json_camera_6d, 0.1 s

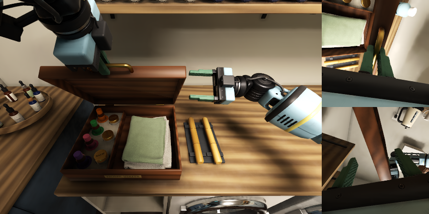R 105 -73 446, -100 -5 2, -5 96 -27, 75. L -135 -96 327, -1 27 96, -1 -96 27, 10. Base. Head 0 42. Camera 503, 0 -74 -67
{"right": {"position": [0.105, -0.073, 0.446], "rotation": [0.004, 0.267, 0.964, -0.050, 0.963, -0.267], "gripper": 0.075}, "left": {"position": [-0.135, -0.096, 0.327], "rotation": [-1.000, 0.009, -0.009, -0.011, -0.962, 0.272], "gripper": 0.010}, "base": [0.000, 0.000, 0.000], "head": [0.000, 0.733]}

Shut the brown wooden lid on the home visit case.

{"right": {"position": [0.139, -0.055, 0.429], "rotation": [0.001, 0.267, 0.964, -0.047, 0.963, -0.267], "gripper": 0.075}, "left": {"position": [-0.135, -0.050, 0.321], "rotation": [-1.000, 0.021, -0.011, -0.024, -0.924, 0.381], "gripper": 0.008}, "base": [0.000, 0.000, 0.000], "head": [0.000, 0.732]}
